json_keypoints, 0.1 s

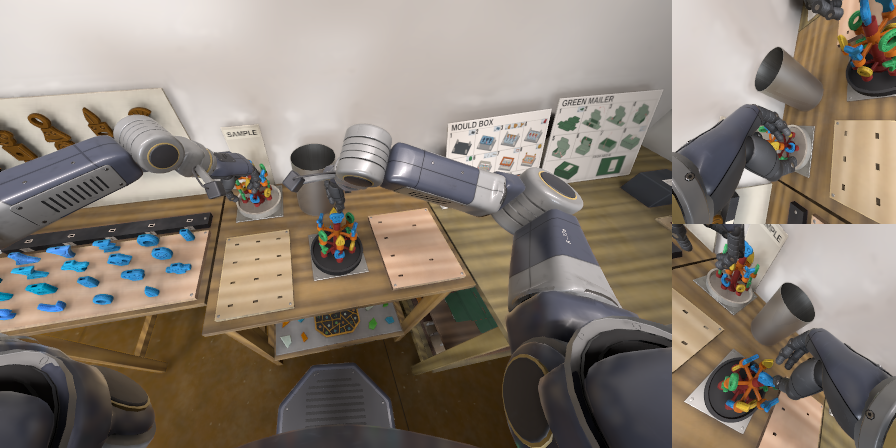R 479 -25 202, 2 -5 -100, 97 22 1, 17, tips 14 31 124, 24 62 125, 3 63 124, -10 42 58, -22 41 52. L 538 210 194, 16 17 -97, -73 69 0, 34, tips 14 -22 124, 24 -71 125, 6 -71 125, -10 -40 66, -22 -39 60. Base. Head -3 52. Camera 109 -3 594, 62 -3 -79, -5 -100 0
{"right": {"points": [477.1, -19.4, 322.3, 461.3, -29.5, 202.4, 497.0, -21.3, 202.6], "thumb": [14.1, 31.3, 124.2], "index": [23.6, 62.4, 124.7], "middle": [3.2, 63.4, 124.5], "ring": [-9.7, 41.7, 58.0], "little": [-21.8, 41.1, 52.5]}, "left": {"points": [518.7, 190.6, 310.9, 518.2, 228.9, 194.0, 557.3, 191.9, 194.1], "thumb": [14.4, -22.5, 123.8], "index": [23.7, -71.2, 125.3], "middle": [6.2, -71.5, 125.1], "ring": [-9.8, -40.3, 65.7], "little": [-21.5, -38.6, 59.7]}, "base": [0.0, 0.0, 0.000], "head": [-0.052, 0.901]}

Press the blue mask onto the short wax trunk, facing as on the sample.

{"right": {"points": [514.5, -7.3, 337.8, 508.0, -36.5, 219.8, 543.6, -15.5, 219.8], "thumb": [15.1, 27.4, 124.3], "index": [23.6, 65.4, 125.1], "middle": [5.3, 65.7, 124.9], "ring": [-9.7, 40.4, 63.9], "little": [-21.3, 39.6, 56.9]}, "left": {"points": [545.8, 161.2, 328.2, 564.8, 204.2, 214.6, 594.1, 159.2, 215.1], "thumb": [14.6, -22.3, 123.8], "index": [23.7, -71.3, 125.2], "middle": [6.2, -71.6, 125.1], "ring": [-9.9, -40.6, 65.5], "little": [-21.3, -38.6, 59.8]}, "base": [0.0, 0.1, 0.000]}
